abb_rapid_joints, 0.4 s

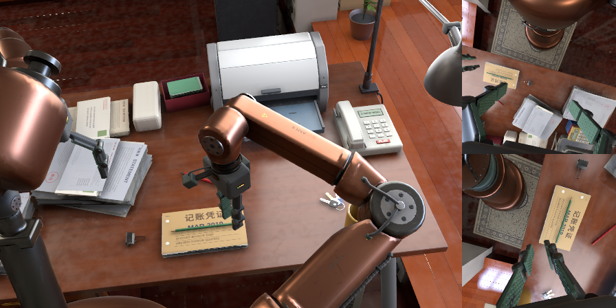R joints 94 83 -50 113 -72 105 -66, 508 -258 895, -1 0 -100, 86 52 -1, 28. L joints 142 57 -79 86 -52 108 -113, 494 57 1102, 0 0 -100, 0 100 0, 138. Torso joints 146. Camera -160 -258 1810, 69 -1 -73, -9 -99 -7
T_ROB_R: MoveAbsJ [93.8,83.3,-50.3,112.6,-72.1,105.4,-65.6], vmax, fine, tool0;
T_ROB_R: g_MoveTo 28.3;
T_ROB_L: MoveAbsJ [142.3,56.9,-79.2,86.4,-51.8,108.4,-112.9], vmax, fine, tool0;
T_ROB_L: g_MoveTo 138.0;
Set_torso [146.4];

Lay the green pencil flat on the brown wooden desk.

T_ROB_R: MoveAbsJ [94.2,74.0,-55.2,107.6,-78.7,101.9,-44.7], vmax, fine, tool0;
